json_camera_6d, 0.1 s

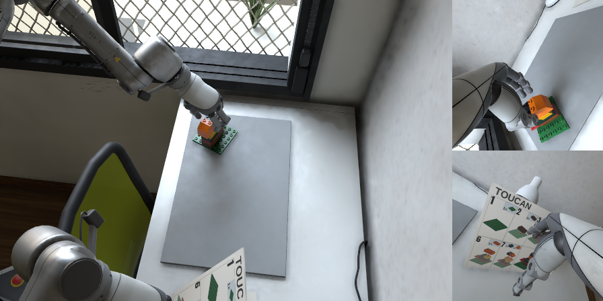R -125 276 703, -1 58 81, 94 27 -18, 104, tips 9 -10 133, 25 112 135, 7 113 135, -11 113 131. L -48 -79 1109, 12 39 91, -87 -41 28, 45, tips 13 -19 134, 26 -81 136, 7 -80 135, -11 -43 68. Base. Camera 1764, 1 -58 -81
{"right": {"position": [-0.125, 0.276, 0.703], "rotation": [0.328, -0.765, 0.554, 0.945, 0.274, -0.180], "gripper": 0.104, "thumb": [0.009, -0.010, 0.133], "index": [0.025, 0.112, 0.135], "middle": [0.007, 0.113, 0.135], "ring": [-0.011, 0.113, 0.131]}, "left": {"position": [-0.048, -0.079, 1.109], "rotation": [-0.480, 0.828, -0.291, -0.870, -0.406, 0.281], "gripper": 0.045, "thumb": [0.013, -0.019, 0.134], "index": [0.026, -0.081, 0.136], "middle": [0.007, -0.080, 0.135], "ring": [-0.011, -0.043, 0.068]}, "base": [0.000, 0.000, 0.000]}

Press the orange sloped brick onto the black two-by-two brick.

{"right": {"position": [-0.126, 0.276, 0.703], "rotation": [0.328, -0.765, 0.554, 0.945, 0.274, -0.180], "gripper": 0.104, "thumb": [0.009, -0.010, 0.133], "index": [0.025, 0.112, 0.135], "middle": [0.007, 0.113, 0.135], "ring": [-0.011, 0.113, 0.131]}, "left": {"position": [-0.044, -0.079, 1.071], "rotation": [-0.485, 0.804, -0.342, -0.870, -0.405, 0.283], "gripper": 0.044, "thumb": [0.014, -0.020, 0.134], "index": [0.026, -0.081, 0.136], "middle": [0.007, -0.081, 0.135], "ring": [-0.011, -0.043, 0.070]}, "base": [0.000, 0.000, 0.000]}
